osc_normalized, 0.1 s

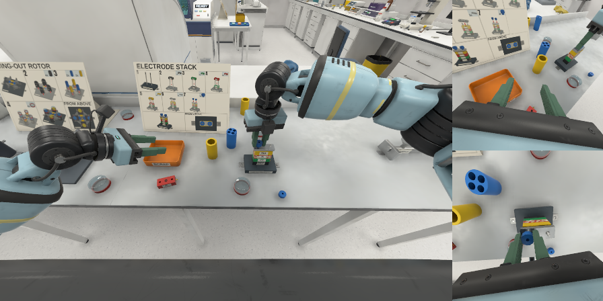R 534 -112 131, 0 0 -100, 14 -99 0, 22. L 497 218 159, 57 -58 -57, -71 -70 0, 56. Base. Head 0 49. Camera 173 0 500, 66 0 -75, 0 -100 0

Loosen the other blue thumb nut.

[0.000, 0.000, 0.000, -0.006, 0.000, 0.327, 1.00, 0.000, 0.000, 0.000, 0.000, 0.000, 0.000, -0.01, 0.000, 0.000, 0.000, 0.000, 0.000]
